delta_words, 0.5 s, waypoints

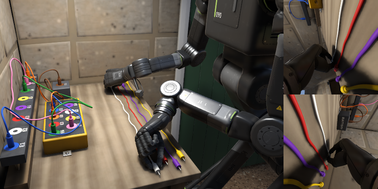R -138 446 1089, -24 60 77, -96 -1 -28, 0, tips 15 37 124, 18 60 126, 6 44 68, -10 40 60, -21 40 55. L 43 448 542, 24 60 -76, 95 0 30, 0, tips 15 -36 124, 16 -60 126, 6 -44 68, -10 -40 59, -21 -39 54. Base. Camera 460, 1 41 91, 100 -2 0

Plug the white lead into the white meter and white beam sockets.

R left 5 up 78 near 26 tipnear 18 cw 1 tipright 5 close 1t503512496i501484495m500500495r500502496l500502496 L left 26 up 76 away 16 tipaway 15 ccw 7 tipleft 13 close 1t501495499i501506498m500499495r500499498l500499497 B500500500
